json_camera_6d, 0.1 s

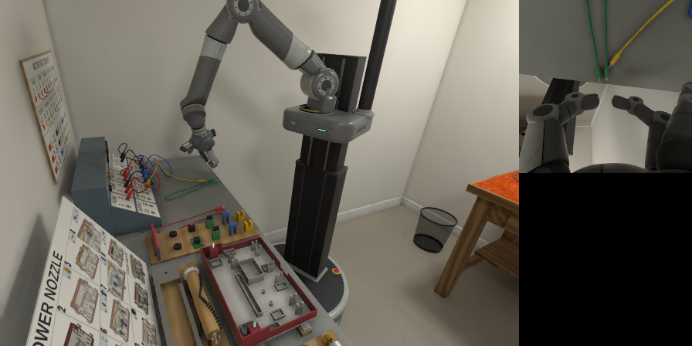R -228 -47 1240, 9 71 70, -63 -50 59, 19, tips 0 -22 157, 30 125 157, 0 20 160, -30 125 157. Base. Camera 609, 6 -90 -43
{"arm": {"position": [-0.228, -0.047, 1.240], "rotation": [-0.771, 0.497, -0.398, -0.630, -0.502, 0.592], "gripper": 0.019, "thumb": [0.000, -0.022, 0.157], "index": [0.030, 0.125, 0.157], "middle": [0.000, 0.020, 0.160], "ring": [-0.030, 0.125, 0.157]}, "base": [0.000, 0.000, 0.000]}

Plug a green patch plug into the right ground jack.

{"arm": {"position": [-0.223, -0.040, 1.250], "rotation": [-0.716, 0.575, -0.397, -0.688, -0.483, 0.541], "gripper": 0.019, "thumb": [0.000, -0.022, 0.158], "index": [0.030, 0.124, 0.157], "middle": [0.000, 0.020, 0.160], "ring": [-0.030, 0.125, 0.157]}, "base": [0.000, 0.000, 0.000]}
